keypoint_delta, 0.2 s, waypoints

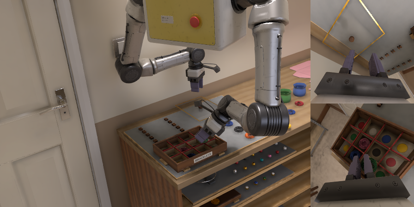R 100 771 1267, -68 73 5, 24 16 96, 12. L 127 715 1637, 0 100 0, -45 0 -89, 40. Base. Camera 864, -5 43 90, 99 11 0

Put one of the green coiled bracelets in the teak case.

R447503496499498497496499486 L500500500 B500500500
